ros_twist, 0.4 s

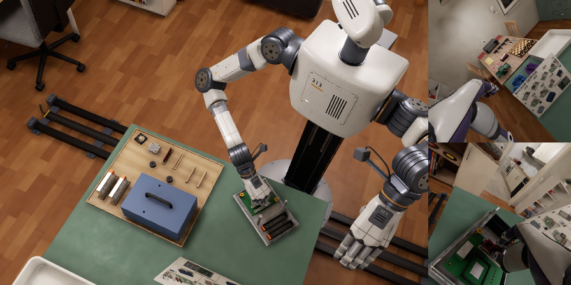R 347 -37 55, 6 12 -99, 22 97 13, 0, tips 19 42 123, 22 56 126, 8 53 124, -10 43 56, -22 42 51. L 522 260 602, 0 0 -100, -100 0 0, 96, tips 15 12 123, 21 -106 124, 4 -106 125, -13 -107 122, -28 -104 102. Base. Camera 954 171 1487, -42 -30 -86, -62 79 3

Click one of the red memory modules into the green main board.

right_twist: {linear: {x: 0.003, y: -0.001, z: -0.007}, angular: {x: 0.16, y: -0.03, z: 0.22}}
right_gripper: {position: 0.000}
right_thumb: {thumb_x: 0.000, thumb_y: 0.000, thumb_z: 0.000}
right_index: {index_x: 0.000, index_y: 0.000, index_z: 0.000}
right_middle: {middle_x: 0.000, middle_y: 0.000, middle_z: 0.000}
right_ring: {ring_x: 0.000, ring_y: 0.000, ring_z: 0.000}
right_little: {little_x: 0.000, little_y: 0.000, little_z: 0.000}
left_twist: {linear: {x: 0.000, y: 0.000, z: 0.000}, angular: {x: 0.00, y: 0.00, z: 0.00}}
left_gripper: {position: 0.096}
left_thumb: {thumb_x: 0.000, thumb_y: 0.000, thumb_z: 0.000}
left_index: {index_x: 0.000, index_y: 0.000, index_z: 0.000}
left_middle: {middle_x: 0.000, middle_y: 0.000, middle_z: 0.000}
left_ring: {ring_x: 0.000, ring_y: 0.000, ring_z: 0.000}
left_little: {little_x: 0.000, little_y: 0.000, little_z: 0.000}
cmd_vel: {linear: {x: 0.000, y: 0.000}, angular: {z: 0.000}}
